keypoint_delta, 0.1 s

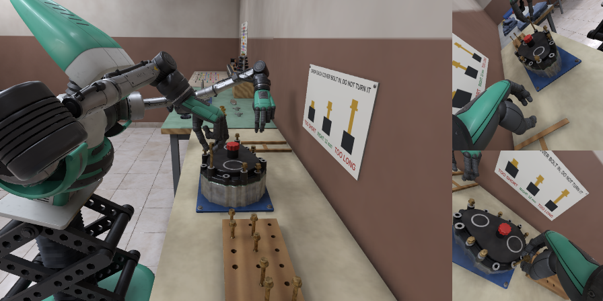R -37 256 656, 5 100 0, 100 -5 4, 7, tips 15 36 124, 24 58 126, 6 57 126, -10 40 66, -21 39 59. L 124 311 993, -1 100 2, -3 -2 100, 30, tips 15 -24 124, 24 -69 125, 6 -69 125, -10 -40 66, -21 -39 60. Base. Camera 429, 0 38 92, 100 -1 0

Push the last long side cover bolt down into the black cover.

R500524499504500501495500500t500500500i500499500m500500500r500500500l500500500 L500500500500499505500499496t500500500i500500500m500500500r500500500l500500500 B500500500
